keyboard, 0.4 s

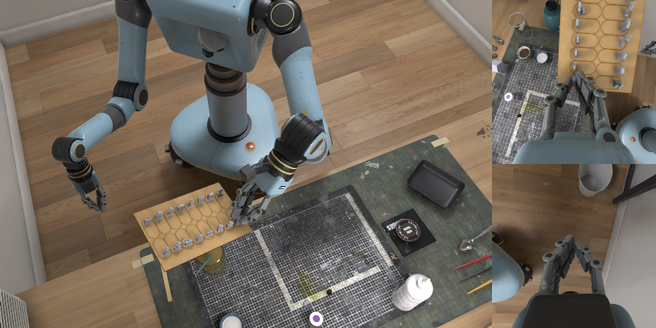R -468 1177 547, 11 95 -30, -83 -8 -55, 0. L -23 850 368, -53 73 -44, -57 7 82, 5. Camera 1788, -1 86 51, 100 2 0

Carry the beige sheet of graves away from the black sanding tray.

R> d11 r39 s49 k9 q12 j4 L> a91 f10 s24 i2 q3 l2 x5
